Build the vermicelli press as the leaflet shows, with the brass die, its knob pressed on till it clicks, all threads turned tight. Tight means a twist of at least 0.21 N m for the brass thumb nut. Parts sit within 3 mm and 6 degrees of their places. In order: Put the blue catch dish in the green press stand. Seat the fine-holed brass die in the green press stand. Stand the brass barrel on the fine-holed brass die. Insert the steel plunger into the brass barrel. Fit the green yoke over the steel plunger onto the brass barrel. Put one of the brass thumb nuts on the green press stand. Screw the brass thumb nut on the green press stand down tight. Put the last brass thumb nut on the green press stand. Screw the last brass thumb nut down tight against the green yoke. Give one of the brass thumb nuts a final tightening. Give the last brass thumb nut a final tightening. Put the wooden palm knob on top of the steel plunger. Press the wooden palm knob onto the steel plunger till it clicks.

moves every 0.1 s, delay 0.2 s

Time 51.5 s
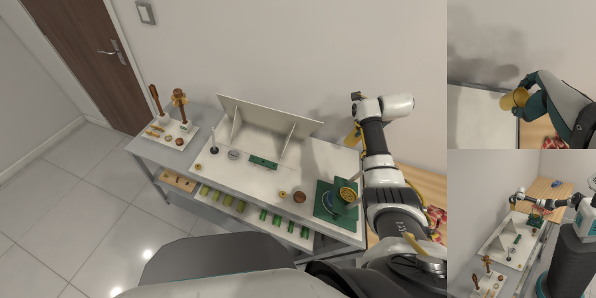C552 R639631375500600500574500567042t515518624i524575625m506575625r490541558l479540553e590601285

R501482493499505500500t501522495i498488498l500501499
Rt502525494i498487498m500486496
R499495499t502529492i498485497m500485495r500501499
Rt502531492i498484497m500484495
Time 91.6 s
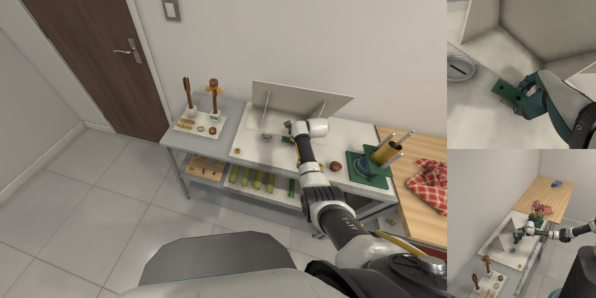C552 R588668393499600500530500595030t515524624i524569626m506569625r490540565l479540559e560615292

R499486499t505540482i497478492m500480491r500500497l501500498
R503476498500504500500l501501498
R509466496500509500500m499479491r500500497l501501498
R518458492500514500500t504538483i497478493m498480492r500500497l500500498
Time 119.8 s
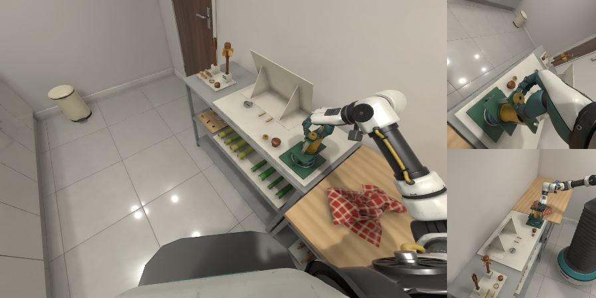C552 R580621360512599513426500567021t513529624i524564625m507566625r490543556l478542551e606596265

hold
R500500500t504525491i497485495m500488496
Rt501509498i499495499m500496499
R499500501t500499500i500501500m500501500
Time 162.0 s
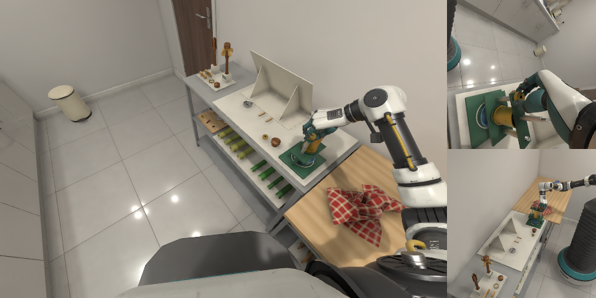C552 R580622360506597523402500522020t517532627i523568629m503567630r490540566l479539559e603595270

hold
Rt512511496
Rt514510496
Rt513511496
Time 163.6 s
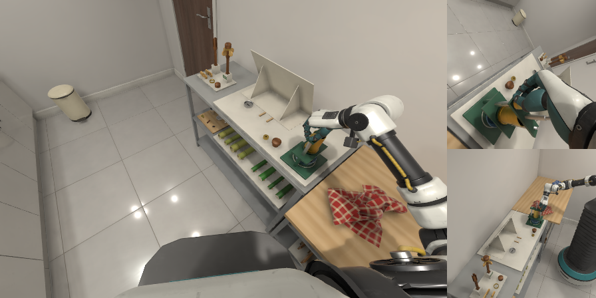C552 R579622360514597519421500562002t525541623i522558627m504557627r490540566l479539559e608594262

Rt486482501
Rt491503500
Rt502522499
R496496499t506523499
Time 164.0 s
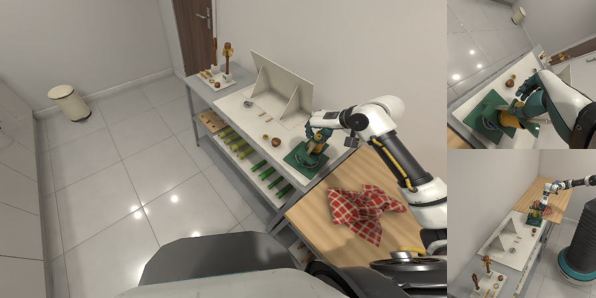C552 R580623360515597518422500563029t512510627i522556626m504553625r490540566l479539559e608594262

R494493498t504520498m500498499
R493491499m501494497
R493487500m501490496
R495486500t500514498
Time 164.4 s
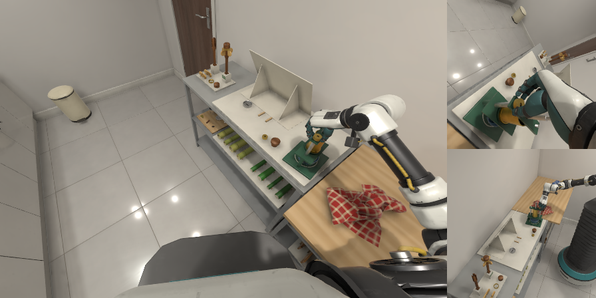C552 R580622359516597518422501563025t512516627i522556626m503555626r490540566l479539559e607593262

R496487501t502515498m500497499
R498492501t502507499
Rt496504500
Rt493503499
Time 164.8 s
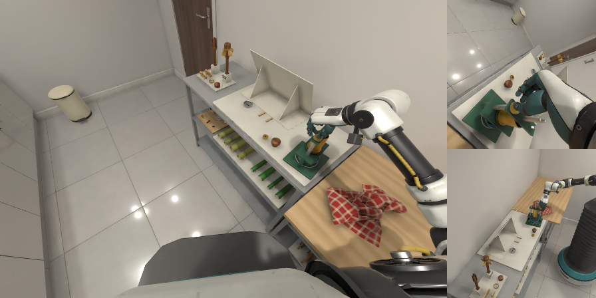C552 R579618359515597519422500563006t515531626i522556626m504546623r490540566l479539559e609590262

Rt493502499
hold
Rt502500500i502504499m502510502
Rt505486500i502517500m500523502
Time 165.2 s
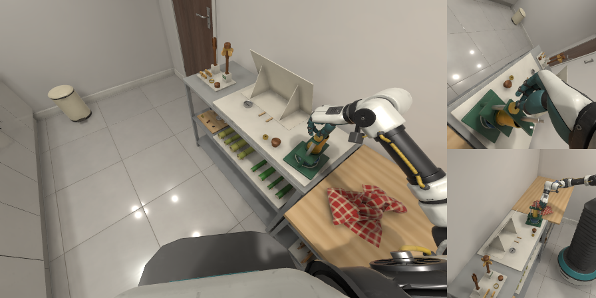C552 R579617359515597519422500562002t511535625i522556626m504548623r490540566l479539559e610590262

Rt505482500i502518499m502522501
Ri501515500m501519501
Rm501510500
Ri500503500
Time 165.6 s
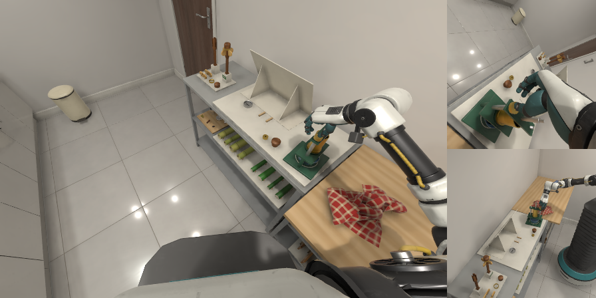C552 R579617359515597519422500562028t514525625i523569626m505566625r490540566l479539559e610590262

hold
hold
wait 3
R498490501t500499500i500502500m500502500
R497484503500501500500
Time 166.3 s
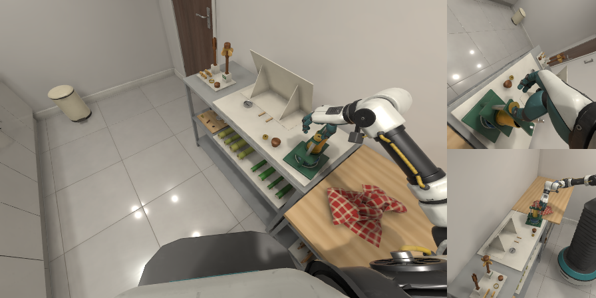C552 R579617359515597519422500562044t515517625i524576625m506576625r490540566l479539559e610590262

R493487511500505500500m500501500
R488496520500509500500t500499500
R483502527500511500500
R480508532500513499500
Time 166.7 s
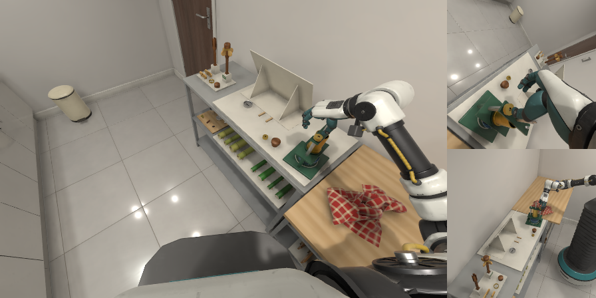C552 R578613362516597518425500566047t515516625i524578625m506578625r490540566l479539559e607592265

R478515536500516499500
R476524538500518499500
R476531537500519499500
R476538534501520499500
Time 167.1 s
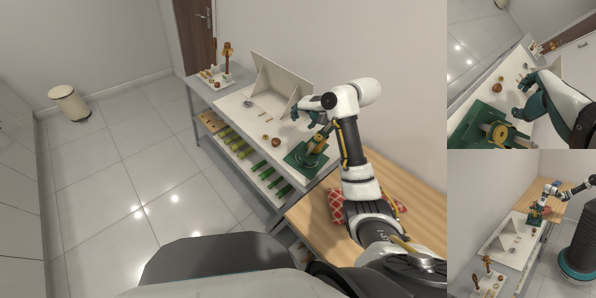C552 R571618375519597514439500579047t515516625i524578625m506578625r490540566l479539559e582611281

R478543530501521499500
R479547526501521499500
R480548524501520499500
R478547523501519499500
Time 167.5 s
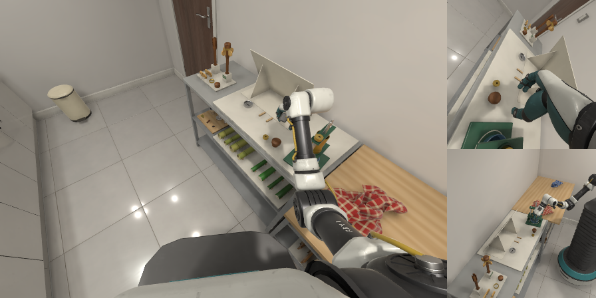C552 R563634388522597508463500593047t515516625i524578625m506578625r490540566l479539559e556617290

R478542523501518499500
R480533520501516499500
R485522515501511499500
R491512508501506499500
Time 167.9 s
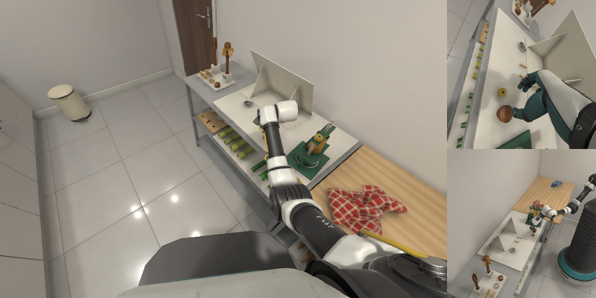C552 R554652398523597502488501599047t515516625i524578625m506578625r490540566l479539559e540617294

R496505503501503499500
hold
R500498499
hold
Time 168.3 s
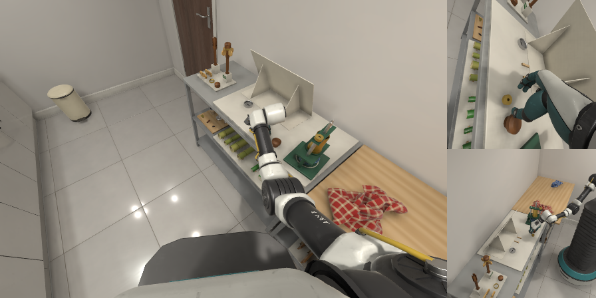C552 R551657401525597501496500600047t515516625i524578625m506578625r490540566l479539559e535614298

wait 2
R500506498
R501514497
R501522497
R500523498500500501500
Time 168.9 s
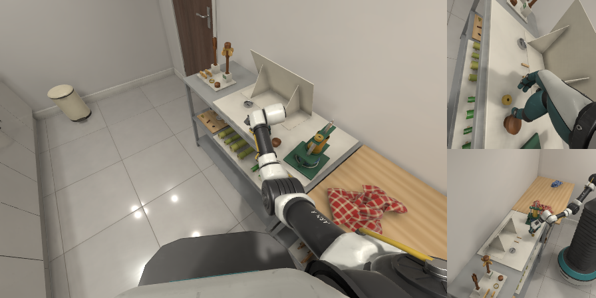C552 R551658401525597501496500600047t515516625i524578625m506578625r490540566l479539559e535614298

R499520498
R499514499
R499506499
hold
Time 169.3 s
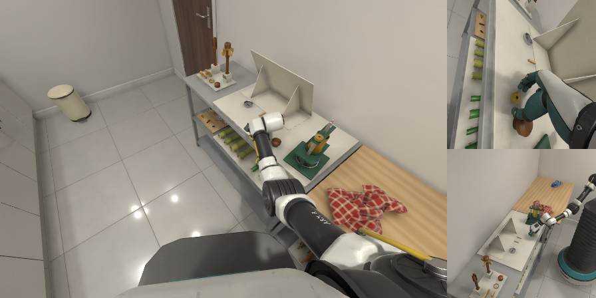C552 R552667401524597501497500600047t515516625i524578625m506578625r490540566l479539559e535614297

R499498499
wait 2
Rt500512500i500488500m500488500
hold
Rt500512500i500487500m500488500
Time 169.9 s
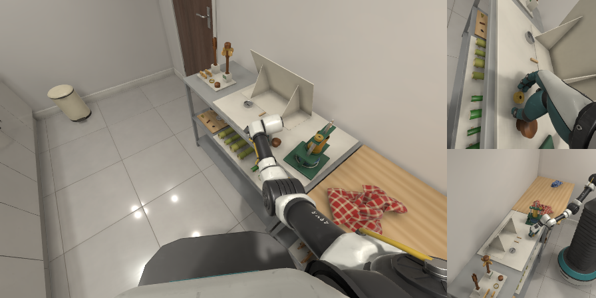C552 R551670401524597501497500600047t515516625i524578625m506578625r490540566l479539559e535614297

Rt500502500i500498500m500499500
Rt501510497i499495498m500496498r500500499l500500499
Rt502523492i498489496m500490495r500500497l500500497
Rt504534486i498483494m499484493
